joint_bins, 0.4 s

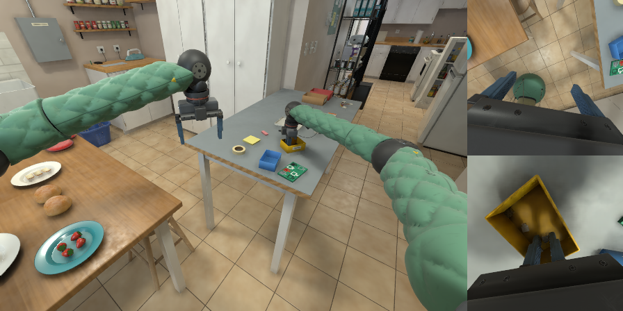R joints 74 47 -74 55 79 -87 115, 962 -598 16, 0 0 -100, -95 32 0, 18. L joints 90 18 -76 99 -88 104 -99, 722 -102 279, 0 0 -100, 0 -100 0, 110. Torso joints 613. Camera 151 -32 590, 79 -25 -56, -30 -95 0

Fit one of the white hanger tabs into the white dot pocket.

128 128 128 128 128 127 129 32 128 128 128 128 128 128 128 255 128
